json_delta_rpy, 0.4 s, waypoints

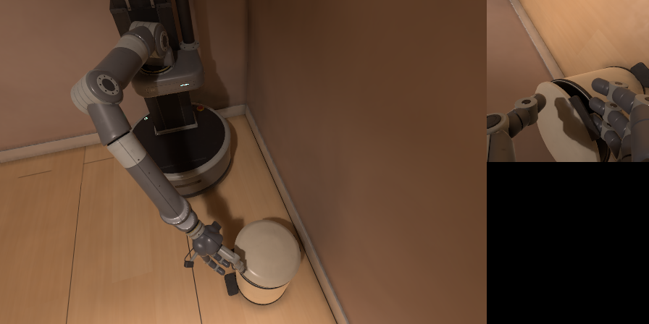R 825 105 418, 53 47 -70, -53 -46 -71, 64, tips 0 -45 176, 30 42 178, 0 42 178, -30 44 178. Camera 1079 70 1325, -58 17 -79, 28 96 0

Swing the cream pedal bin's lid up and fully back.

{"arm": {"position": {"x": -1.0, "y": 31.5, "z": 90.0}, "rotation": {"roll": 0.0, "pitch": 0.1, "yaw": 0.1}, "index": {"index_x": 0.0, "index_y": 0.4, "index_z": 0.3}, "middle": {"middle_x": 0.0, "middle_y": 0.4, "middle_z": 0.3}, "ring": {"ring_x": 0.0, "ring_y": -1.0, "ring_z": 0.1}}}
